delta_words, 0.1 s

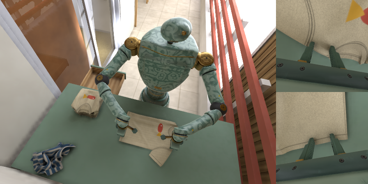R -49 994 355, 0 100 -1, -26 -1 -97, 42. L 280 995 278, 1 100 0, 26 -1 97, 41. Base. Camera 1811, 4 82 57, 100 -5 0

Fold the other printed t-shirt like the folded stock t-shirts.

R down 4 tipaway 0 L left 1 down 4 tipaway 0 B500500500
